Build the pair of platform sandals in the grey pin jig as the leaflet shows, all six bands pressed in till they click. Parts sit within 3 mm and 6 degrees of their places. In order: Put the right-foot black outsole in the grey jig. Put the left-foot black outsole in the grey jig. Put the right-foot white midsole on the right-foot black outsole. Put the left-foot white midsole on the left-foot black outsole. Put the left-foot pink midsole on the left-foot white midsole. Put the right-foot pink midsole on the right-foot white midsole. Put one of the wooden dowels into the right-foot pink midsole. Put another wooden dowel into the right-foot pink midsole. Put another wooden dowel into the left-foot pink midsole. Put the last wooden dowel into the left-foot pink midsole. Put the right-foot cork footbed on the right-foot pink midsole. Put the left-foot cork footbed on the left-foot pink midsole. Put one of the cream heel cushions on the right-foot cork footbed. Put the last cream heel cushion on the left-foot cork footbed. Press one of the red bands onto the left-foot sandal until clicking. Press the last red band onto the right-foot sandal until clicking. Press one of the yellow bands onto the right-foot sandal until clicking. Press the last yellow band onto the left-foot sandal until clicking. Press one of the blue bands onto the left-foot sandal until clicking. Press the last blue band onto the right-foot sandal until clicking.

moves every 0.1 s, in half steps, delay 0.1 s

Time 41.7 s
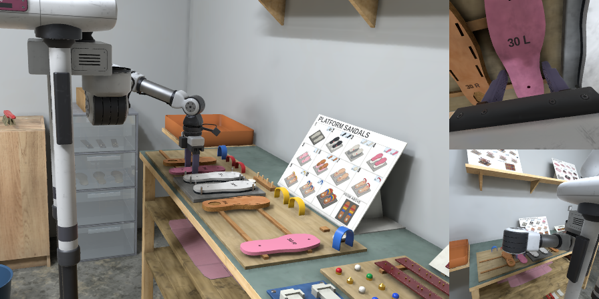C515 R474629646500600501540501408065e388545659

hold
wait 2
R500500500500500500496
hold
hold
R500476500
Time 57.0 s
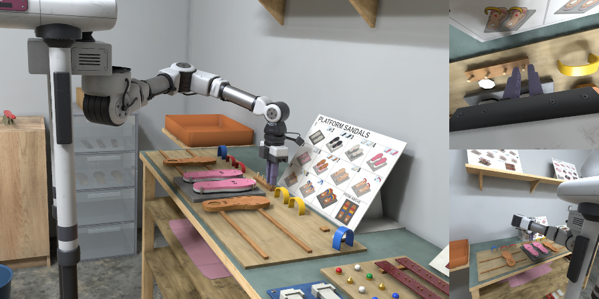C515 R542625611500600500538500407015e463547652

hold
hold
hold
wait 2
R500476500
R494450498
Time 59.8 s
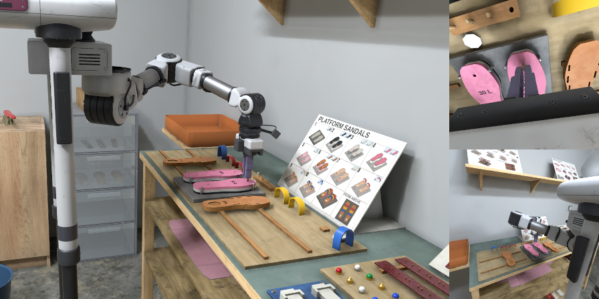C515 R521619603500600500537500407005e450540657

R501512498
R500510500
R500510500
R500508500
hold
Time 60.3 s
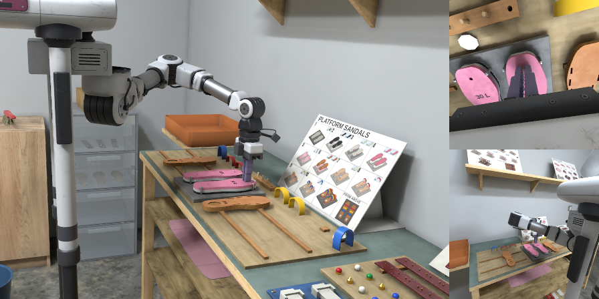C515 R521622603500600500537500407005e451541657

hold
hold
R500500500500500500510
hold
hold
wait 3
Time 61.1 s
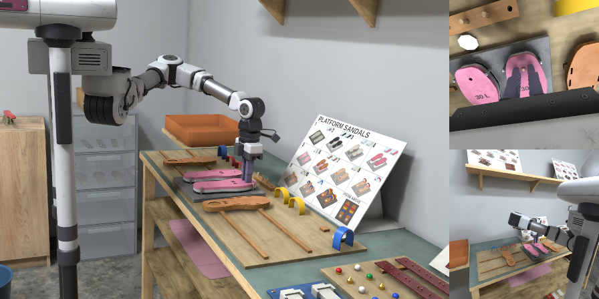C515 R521622603500600500537500407015e451541657

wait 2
R503476503
R509454510
R533458531
R556476553
R568498562
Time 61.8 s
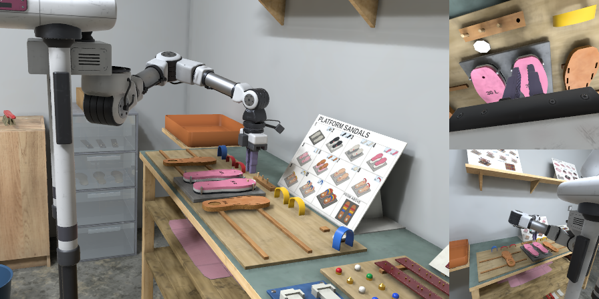C515 R526614608500600500537500407015e450538656

R564514561
R546518545
R528518527
R513510512
R503504503
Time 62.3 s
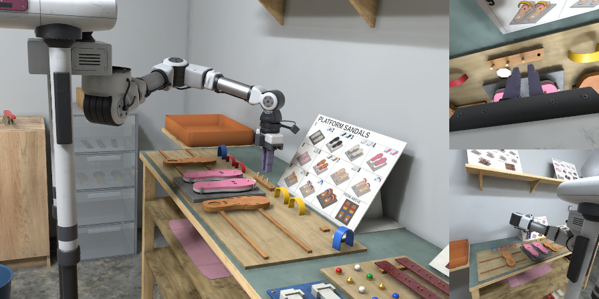C515 R539617619499600500537500407015e456543655

hold
hold
R501518498
R501536498
R500538500498500499500
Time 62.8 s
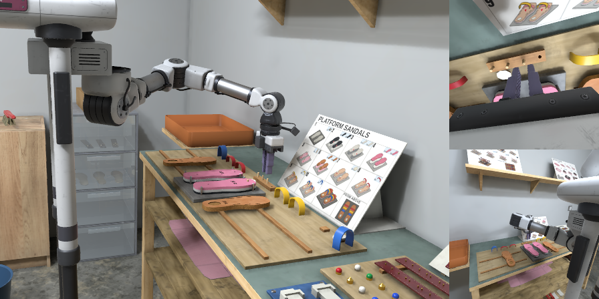C515 R539620619500600500537500407015e456544655

R500528500
R498514499
hold
hold
R500500500500500500485
hold
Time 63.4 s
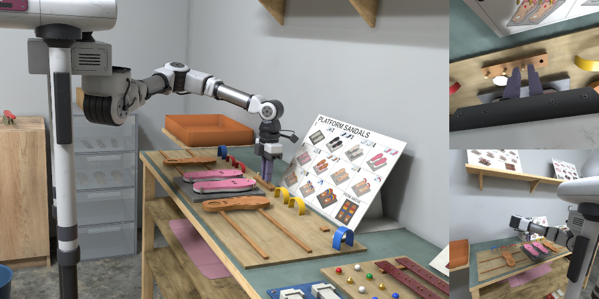C515 R539625619500600500537500407015e457547655

hold
hold
hold
hold
R499476502
R496450498
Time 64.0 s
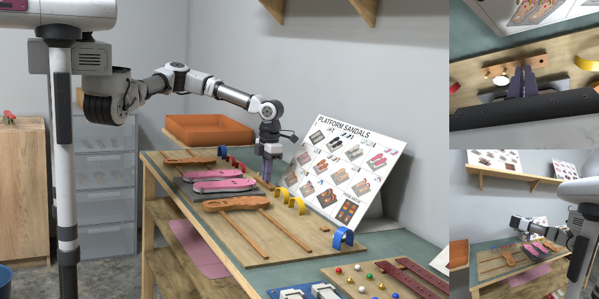C515 R538625619500600499537499407005e457547655

R479438487
R457440474
R432460461
R416484451501500503500
R410496446
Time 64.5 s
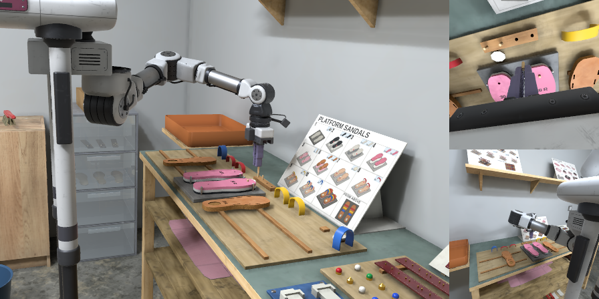C515 R527611613501600500537500407005e450538656

R408500445e457486510
R406500444e457490510
R406502444
R410502446499502502500
R415506448e475506507
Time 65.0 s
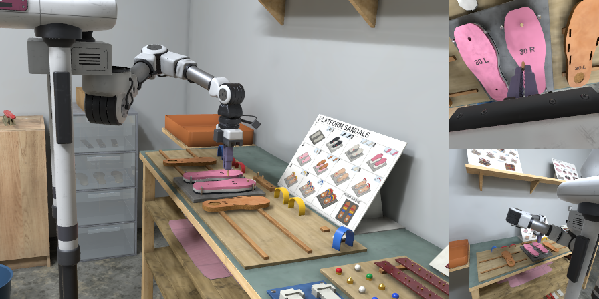C515 R503611598500600500537500407005e438533659

R434512460e486532514
R457518474500500500500e495534511
R477516486
R493512495
hold
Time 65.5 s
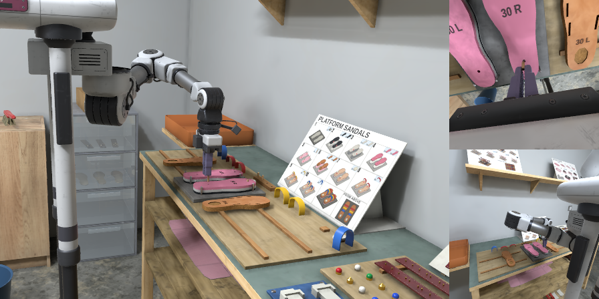C515 R490614591500600501536501407005e435537661

hold
hold
R500502500
R501504498
R501506498
R501510498
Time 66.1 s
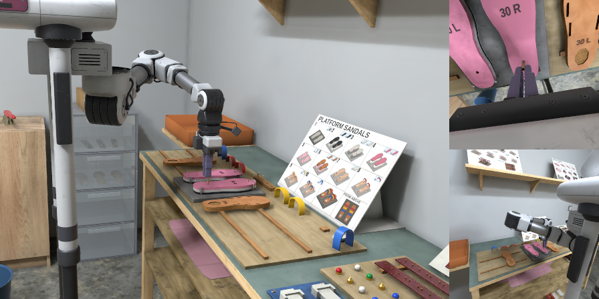C515 R490615591500600500536500407005e435538661

R500512500
R500510500
R500510500
R500510500
R500512500
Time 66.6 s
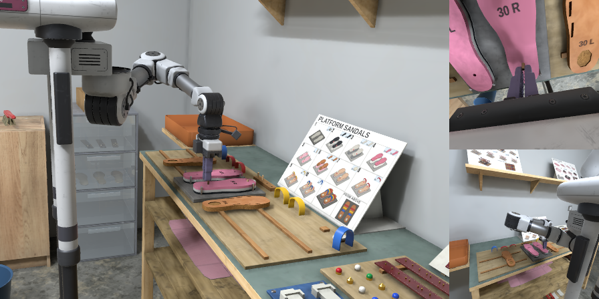C515 R490618590500600500536500407005e436539661

R500512500
R500510500
R500510500
R500510500
hold
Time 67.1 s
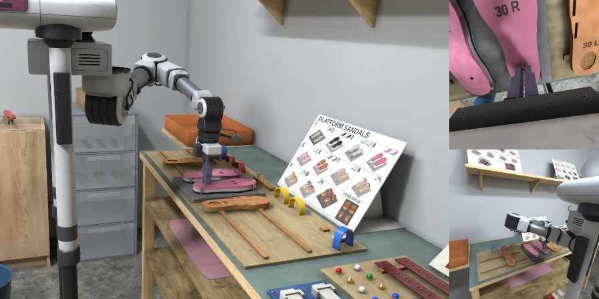C515 R490621591500600500536500407005e437540661

hold
R501502498500500500510
hold
hold
hold
hold
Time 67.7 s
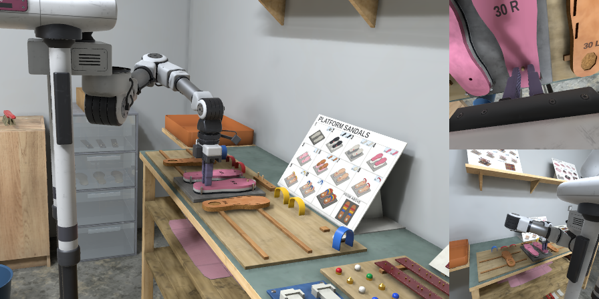C515 R490622590500600501536501407015e438541661

hold
R503474503
R509452510
R534454529
R559468550
R576486563
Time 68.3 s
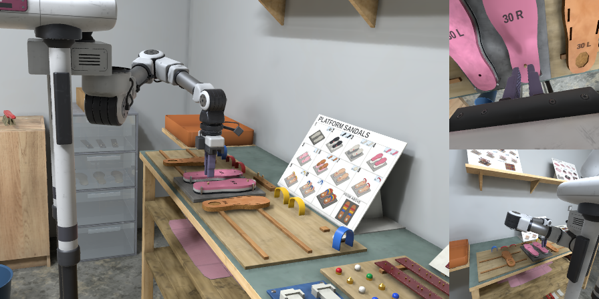C515 R493614593500600501536500407015e435538661

R582498568
R582506568500498500500
R582506568
R584506569
R582506570
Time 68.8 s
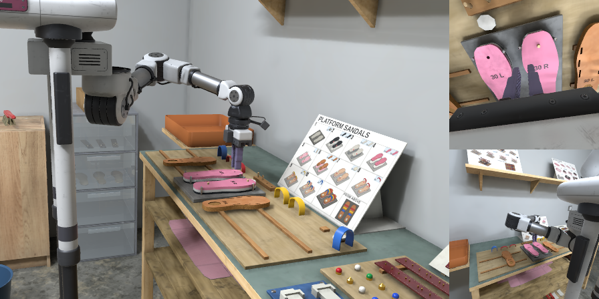C515 R515613611499600500537500407015e440540660

R579510567
R571514559501500498500
R551518540
R528518522
R511512509
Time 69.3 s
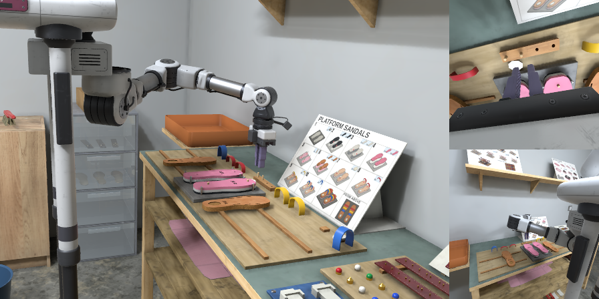C515 R534616627499600500537500407015e449545658

hold
hold
hold
R503518499
R503536499498498499500
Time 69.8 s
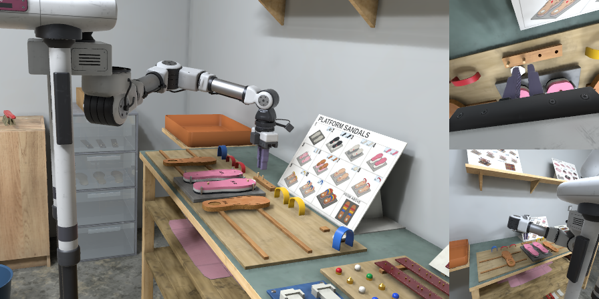C515 R535618628500600500537500407015e450546658

R501538498
R500528500500500500500e501520503
R500514500
hold
R500500500
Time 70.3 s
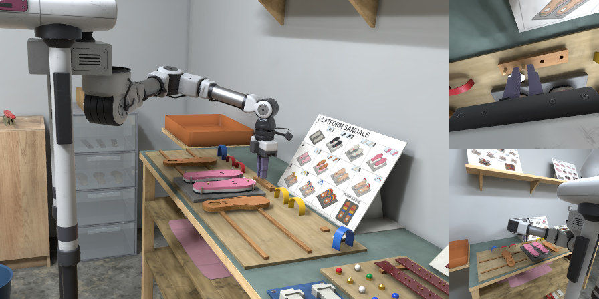C515 R535625628500600500537500407015e451551659

R500500500500500500485
hold
hold
hold
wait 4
R500474500
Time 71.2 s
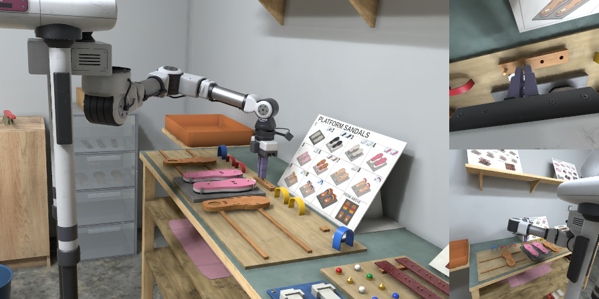C515 R535625628500600500537500407005e451551659

R496450500
R472438499
R444444499
R418466499
R408490499
